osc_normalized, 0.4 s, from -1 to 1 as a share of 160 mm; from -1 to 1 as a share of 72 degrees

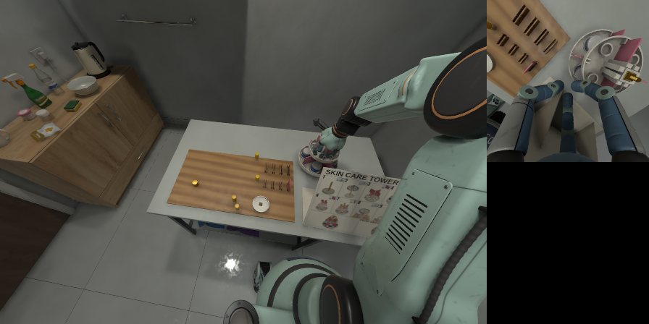R 513 -50 992, 13 8 -99, 28 -96 -4, 14, tips 0 -15 147, 13 7 147, -13 7 147. Base. Camera 38 220 1559, 55 8 -83, 14 -99 0

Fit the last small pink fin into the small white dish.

[-0.241, 0.412, -0.344, -0.030, 0.037, -0.164, 0.81, 0.000, 0.000, 0.000, 0.000, 0.000, 0.000, 0.000, 0.000, 0.000, 0.000, 0.000, 0.000]
